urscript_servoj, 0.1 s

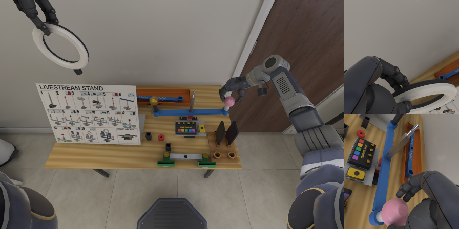R joints 41 62 -59 48 81 -79 -74, 595 -283 227, 1 -7 -100, 34 94 -7, 48, tips 15 13 124, 24 76 125, 6 76 125, -10 43 56, -22 41 51. L joints 55 97 -52 71 74 -92 14, 577 362 578, 0 0 -100, -100 -1 0, 16, tips 13 -30 125, 25 -60 125, 6 -62 126, -10 -43 56, -22 -42 51. Torso joints 714. Base. Head 0 55. Camera 107 0 804, 57 0 -82, 0 -100 0
servoj([0.7078, 1.0785, -1.0343, 0.8436, 1.4051, -1.3822, -1.2925]) # right
rq_move(128) # right
set_thumb([0.015, 0.013, 0.124]) # right
set_index([0.024, 0.076, 0.125]) # right
set_middle([0.006, 0.076, 0.125]) # right
set_ring([-0.010, 0.043, 0.056]) # right
set_little([-0.022, 0.041, 0.051]) # right
servoj([0.9581, 1.7006, -0.9150, 1.2434, 1.2944, -1.6056, 0.2397]) # left
rq_move(212) # left
set_thumb([0.013, -0.030, 0.125]) # left
set_index([0.025, -0.060, 0.125]) # left
set_middle([0.006, -0.062, 0.126]) # left
set_ring([-0.010, -0.043, 0.056]) # left
set_little([-0.022, -0.042, 0.051]) # left
set_torso([0.714])
set_base([0.000, 0.000, 0.0000])
set_head([-0.0013, 0.9632])

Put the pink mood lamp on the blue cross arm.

servoj([0.7530, 1.0785, -1.0612, 0.9779, 1.4091, -1.3940, -1.1520]) # right
rq_move(93) # right
set_thumb([0.015, 0.009, 0.124]) # right
set_index([0.024, 0.084, 0.125]) # right
set_middle([0.006, 0.084, 0.125]) # right
set_ring([-0.010, 0.042, 0.060]) # right
set_little([-0.022, 0.040, 0.054]) # right
servoj([0.9587, 1.7020, -0.9139, 1.2435, 1.2954, -1.6068, 0.2398]) # left
rq_move(252) # left
set_thumb([0.018, -0.059, 0.114]) # left
set_index([0.021, -0.042, 0.118]) # left
set_middle([0.005, -0.052, 0.121]) # left
set_little([-0.021, -0.042, 0.051]) # left
set_base([0.000, 0.000, -0.0001])
